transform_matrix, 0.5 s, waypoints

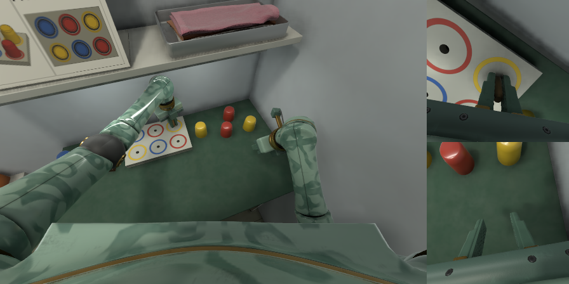R 419 -180 101, 39 15 -91, 35 -94 0, 40. L 575 187 37, 1 0 -100, 63 -77 0, 11. Base. Head 0 58. Camera 119 0 606, 53 0 -85, 0 -100 0
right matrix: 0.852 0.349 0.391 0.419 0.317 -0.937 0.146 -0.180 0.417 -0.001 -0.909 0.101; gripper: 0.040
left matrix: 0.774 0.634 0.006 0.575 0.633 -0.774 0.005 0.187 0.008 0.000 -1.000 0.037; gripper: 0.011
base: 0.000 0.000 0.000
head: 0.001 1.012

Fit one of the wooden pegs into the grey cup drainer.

right matrix: 0.852 0.349 0.390 0.420 0.317 -0.937 0.146 -0.180 0.417 -0.001 -0.909 0.101
left matrix: 0.774 0.633 0.006 0.574 0.633 -0.774 0.005 0.187 0.008 0.000 -1.000 0.028; gripper: 0.000
